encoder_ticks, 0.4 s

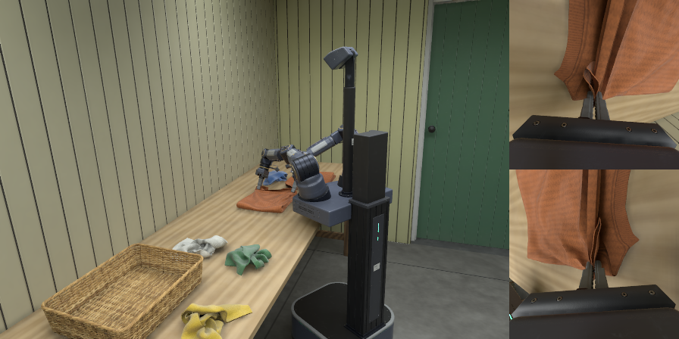R joints 30 69 44 97 -47 42 0, 449 -42 839, -14 54 -83, 54 -67 -52, 3. L joints -25 101 -78 18 -142 -89 48, 645 83 840, -8 43 -90, -54 74 40, 4. Torso joints 570. Base. Camera -1223 1347 1612, 80 -53 -28, -56 -82 -5
2393,2838,2552,3156,1516,2530,2045,3,1765,3203,1164,2254,428,1040,2594,4,570,0,0,2048

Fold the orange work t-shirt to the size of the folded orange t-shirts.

2393,2838,2552,3155,1517,2531,2045,30,1759,3204,1162,2266,427,1047,2593,30,570,0,0,2048
